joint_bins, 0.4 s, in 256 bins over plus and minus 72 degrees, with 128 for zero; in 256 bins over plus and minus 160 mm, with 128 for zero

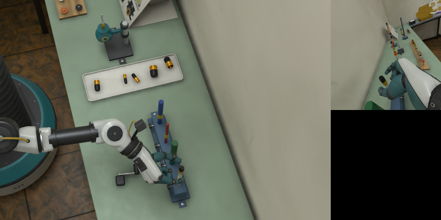R joints 9 58 71 -3 -47 144, 481 -761 193, 81 -29 -51, -34 -94 -1, 26, tips 15 18 124, 15 76 126, 6 43 74, -10 41 65, -22 40 58. Torso joints 305. Base. Camera 155 -1171 1708, 23 36 -91, 88 -47 4

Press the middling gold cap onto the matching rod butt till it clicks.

117 136 138 132 120 138 70 128 128 128 128 128 128 128 128 128 128 128 129 128 128 129 128 128 128 128
